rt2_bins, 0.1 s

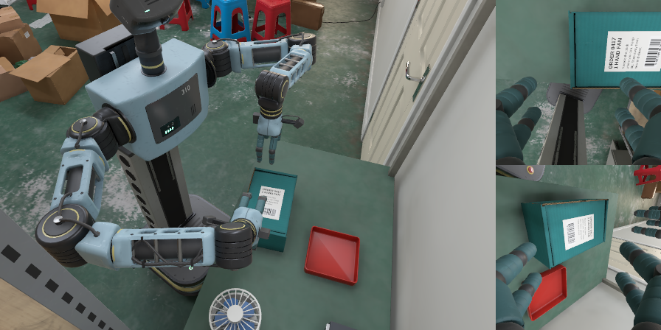R 477 -118 242, -27 65 -71, -27 66 71, 83, tips 19 -50 131, 19 49 131, -19 50 131, -19 -50 131. L 367 120 226, 2 1 -100, 38 -92 0, 83, tips 18 50 131, 19 -50 131, -19 -50 131, -19 50 131. Base. Camera 703 -455 911, -38 53 -76, 80 60 1

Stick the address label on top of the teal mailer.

0 128 130 123 128 128 128 64 128 128 128 128 128 128 128 128 128 128 128 128 128 128 128 128 128 128 64 128 128 128 128 128 128 128 128 128 128 128 128 128 128 128
